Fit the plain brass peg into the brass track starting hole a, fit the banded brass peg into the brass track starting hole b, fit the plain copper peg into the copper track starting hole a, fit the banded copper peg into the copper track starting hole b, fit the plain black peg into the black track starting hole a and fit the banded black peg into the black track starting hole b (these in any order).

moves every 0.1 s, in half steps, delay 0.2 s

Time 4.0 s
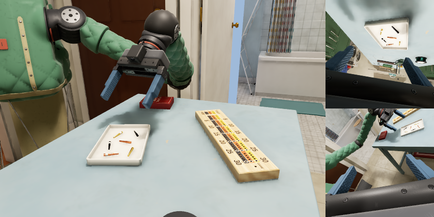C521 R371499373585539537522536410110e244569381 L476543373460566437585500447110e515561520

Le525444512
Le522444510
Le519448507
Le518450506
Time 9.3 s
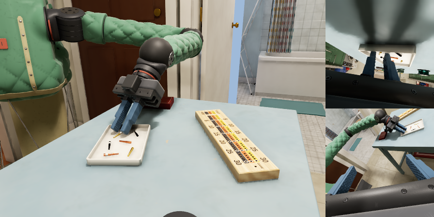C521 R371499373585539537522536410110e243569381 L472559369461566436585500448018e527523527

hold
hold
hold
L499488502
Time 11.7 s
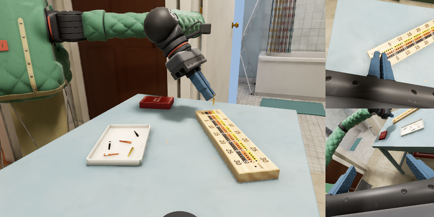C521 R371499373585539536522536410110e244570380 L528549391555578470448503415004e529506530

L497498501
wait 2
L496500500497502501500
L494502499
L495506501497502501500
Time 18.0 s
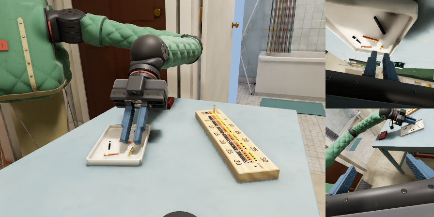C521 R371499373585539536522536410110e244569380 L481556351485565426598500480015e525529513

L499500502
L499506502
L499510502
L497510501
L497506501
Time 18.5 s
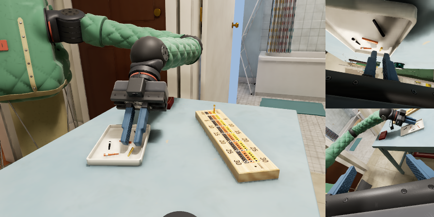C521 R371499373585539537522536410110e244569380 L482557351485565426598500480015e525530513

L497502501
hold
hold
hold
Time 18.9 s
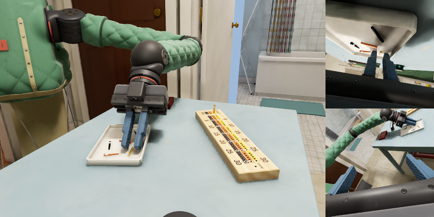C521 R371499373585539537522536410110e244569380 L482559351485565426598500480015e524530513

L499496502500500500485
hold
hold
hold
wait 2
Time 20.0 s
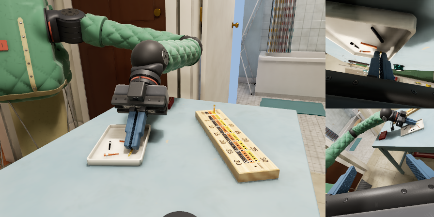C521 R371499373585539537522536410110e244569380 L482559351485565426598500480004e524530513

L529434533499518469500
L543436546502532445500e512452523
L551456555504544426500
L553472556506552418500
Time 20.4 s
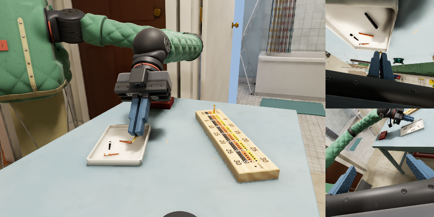C521 R371499373585539537523536410110e244569380 L485551354487567426596490474004e526526516

L552478554511554418500
L552480554515558419500
L549484554519558421500
L551484555521560420500e503474527
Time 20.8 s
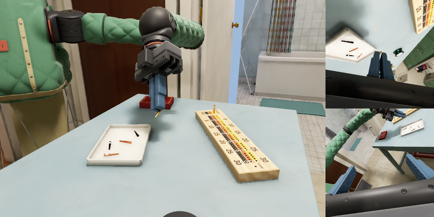C521 R371499373585539536522536410110e244570380 L496544365502572431561445443004e528517525

L549488552526558425500e503474523
L549490552529558427500
L549494552532560429500
L550494553536562431500
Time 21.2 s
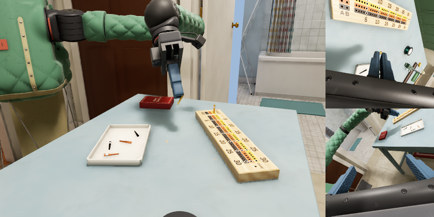C521 R371499373585539536522536410110e244570380 L509541378519577439487441420004e529510534

L550502553539560433500
L549510547536552442500
L548520540532544454500
L538530527520526474500
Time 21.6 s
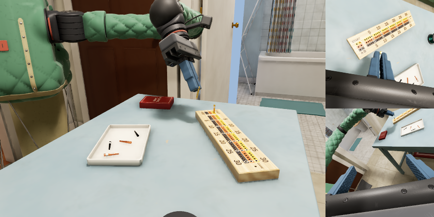C521 R371499373585539537522536410110e244570380 L520542389533579448432482429004e529507541

L523534511509510489500
L511524502
L503510499
hold
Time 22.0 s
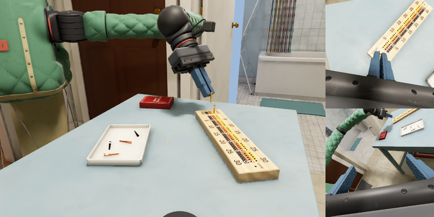C521 R371499373585539536522536410110e244570380 L527548393538579452420502440004e529508544

hold
hold
hold
hold
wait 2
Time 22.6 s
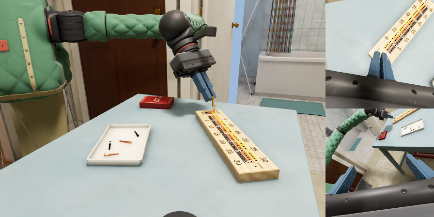C521 R371499373585539537522536410110e244570380 L528550393539579452420503440004e529508544

L498500499499500502500
L498504499
L499508502
L499510502
L497510501
L497508501
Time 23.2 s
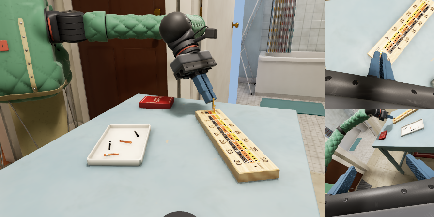C521 R371499373585539537522536410110e244570380 L528552393538579452420502440004e529509544

L497504501
hold
hold
L497498501
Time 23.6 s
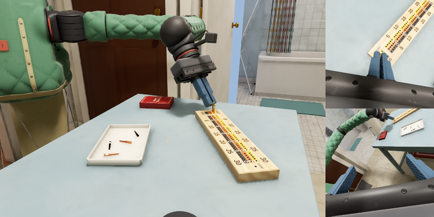C521 R371499373585539537522536410110e244570380 L528554393538579452420502440004e529509544

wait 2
L497500501
L497504501
L497506501
Le501496487
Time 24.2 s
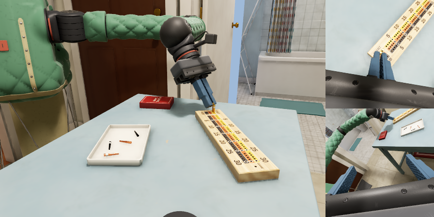C521 R371499373585539537522536410110e244570380 L528554393538579452420502440004e529509544

L497506501
hold
hold
hold
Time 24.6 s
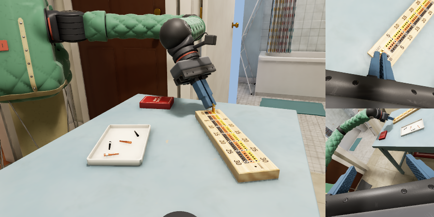C521 R371499373585539537522536410110e244570380 L528555393538578451420502440004e529509544

L497500501
L497496501
L497494501
L497492501
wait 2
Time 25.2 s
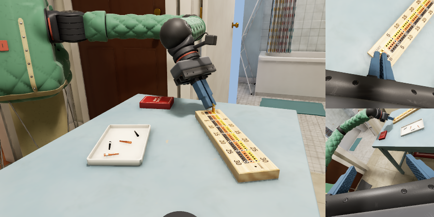C521 R371499373585539537522536410110e244570380 L528555393538579452420502440004e529508544

hold
L499494502
hold
L499494502
L499494502
hold
L498494503
hold
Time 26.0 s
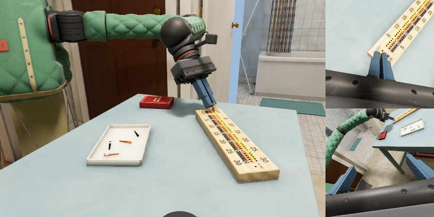C521 R371499373585539537522536410110e244570380 L528554393538579452420502440004e529508544

hold
hold
L497498501500500500514
L497500501
hold
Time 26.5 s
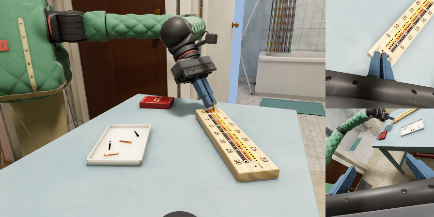C521 R371499373585539537522536410110e244570380 L528554393538579452420502440005e529508544

hold
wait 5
L497498501
hold
hold
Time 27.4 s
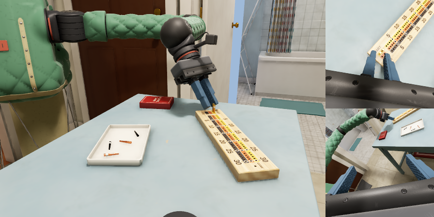C521 R371499373585539537522536410110e244570380 L528554393538579452420502440018e529508544

L497496501
hold
L497494501
L495486504
L488476505500498500500
L469456498498490503500
L447442488493478508500
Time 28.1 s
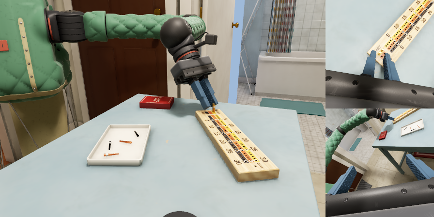C521 R371499373585539537522536410110e244570380 L528553393538579452420502440018e529508544

L435450473484454519500
L434470462477430528500
L440486456471416529500
L446492457469412528500
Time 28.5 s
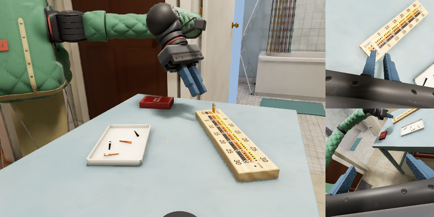C521 R371499373585539536522536410110e244570380 L517544389541579455438489422018e529508532

L448494458465410528500e489518396
L449492456463408524500
L452494456460408521500
L454496457457408519500
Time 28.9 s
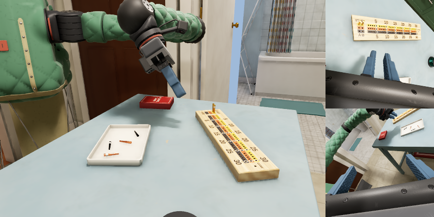C521 R371499373585539537523536410110e244570380 L506543380549580466500461408018e527512512

L459498460456410516500
L460498461455410513500
L462498462453412509500
L459498462449412507500
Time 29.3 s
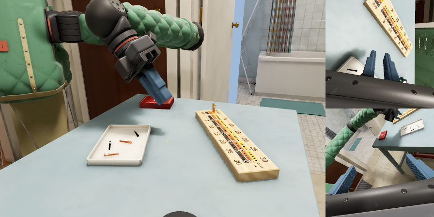C521 R371499373585539537522536410110e244570380 L497543371557579478559441444018e521519493

L464500467451416504500
L467500469455422502500e462506422
L468500472454424499500e471454430
L467498474451424497500e476420435
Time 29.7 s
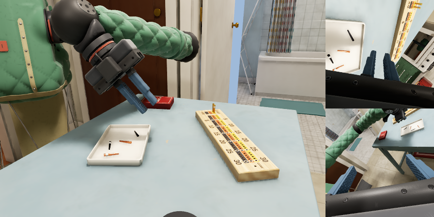C521 R371499373585539537522536410110e244570380 L490544364563577487577437503018e515525480

L466500475448422493500e470414432
Re504506500 L466502475448424493500e465420433
Re503504502 L464506474448424490500e459426432
L464508474444424488500e453432431
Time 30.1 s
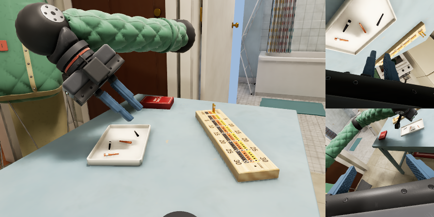C521 R371499373585539536522536410110e244570380 L483545358569573498557448563018e510511467

L461512475444426486500e448444430
L463518476449434484500e444458430
L466524478457446486500e447472436
L480532483473468491500e458484452
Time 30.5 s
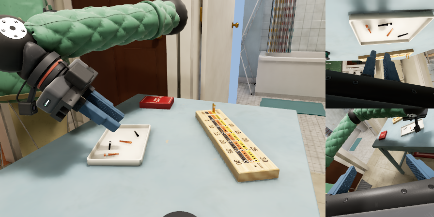C521 R371499373585539537523536410110e244569380 L476547352573568510508478597018e502496455

L492532490486484496500e469486466
L498524499e482494480
L501510503e487498486
L501502503e490498489
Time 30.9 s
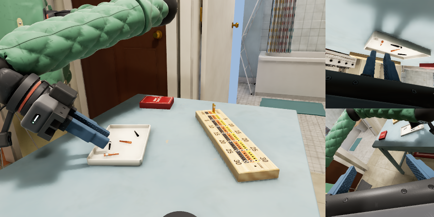C521 R370499373585538537523536410110e244569380 L471555348574565515480500598018e494489446

Le489504487
hold
hold
L501498503
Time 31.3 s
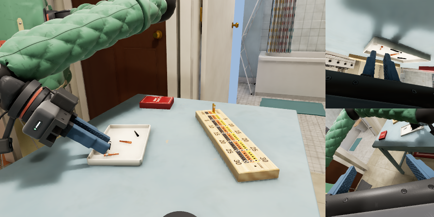C521 R370499373585538536522536410110e244569380 L471555348574566515480500598018e493487446

hold
L502498504
hold
hold
L501498503
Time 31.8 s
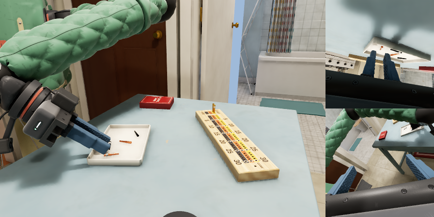C521 R370499373585538537523536410110e244569380 L471556348574566515480500598018e493487446

L501502503
L501506503501500498500e486498485
L501510503e482490483
L501510503e485488486
L501508503e486492487
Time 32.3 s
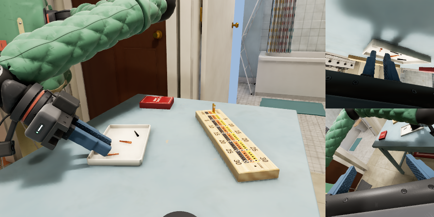C521 R371499373585539537522536410110e244569380 L472557348574565515480500598018e493487446

Le486492487
L501500503
hold
hold
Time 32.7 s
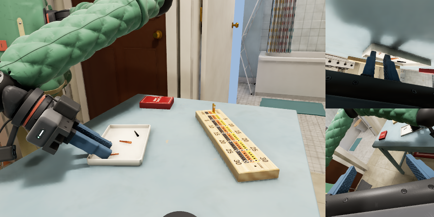C521 R370499373585538537523536410110e244569380 L472559348574565515480500598018e491483445

hold
L499496502500500500482
hold
hold
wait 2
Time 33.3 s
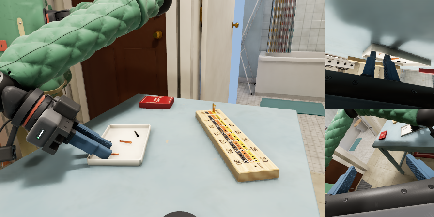C521 R370499373585538537523536410110e244569380 L472559348574565516480499598004e491483444

L501498503
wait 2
L501488503e491494492
L504476505502502501500e489472496
L514452515511512504500e495450509
L528438528525524508500e510450527
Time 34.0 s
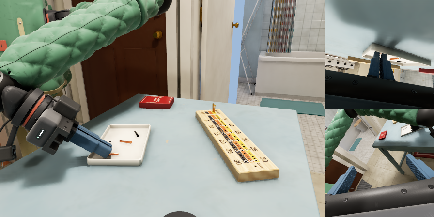C521 R371499373585538537523536410110e244569380 L472558348574565516480499598004e491482444

L540442539543544514500e522458541
L545462545559558518500
L545474545565566519500
L546480543568570519500
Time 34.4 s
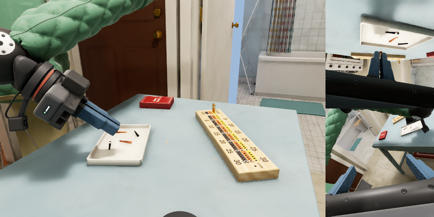C521 R370499373585538537523536410110e244569380 L477548353574566514499481598004e494470452

L546484543566570518500
L545484542564570517500
L548484544567572516500e529494549
L547488542565572515500
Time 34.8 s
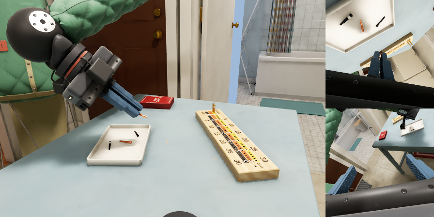C521 R371499373585538537523536410110e244569380 L488544363570570510552439560004e503463467

L548490540564574514500
L547490539562574513500
L547490539562576513500
L548494540564578514500e518492545
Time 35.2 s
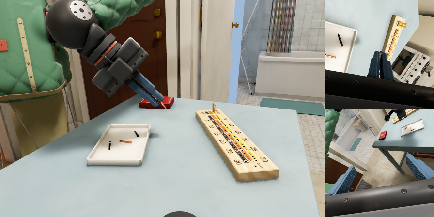C521 R371499373585539537523536410110e244569380 L498542371568573507574433493004e509460480

L550494538560576512500e514490543
L551496536561578510500e517502542
L551500536559578509500e522518545
L551504536556576507500e522520545
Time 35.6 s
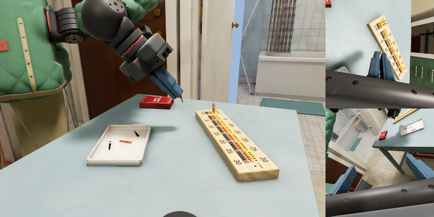C521 R371499373585539537522536410110e244569380 L508541378565576504560453436004e513458490

L551512536549568508500e529546545
L550520534541556505500e535574543
L542532527524532502500e529580529
L529532517e519566511
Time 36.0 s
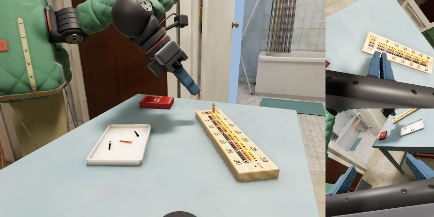C521 R371499373585539537522536410110e244569380 L518542385562579501516489402004e518463502

L514520508501502498500
L503508502
L499500502
hold
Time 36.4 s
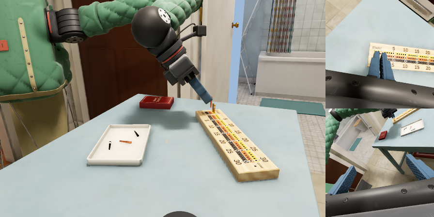C521 R371499373585539537522536410110e244569380 L526550389561579501502500400004e523476508

hold
hold
hold
hold
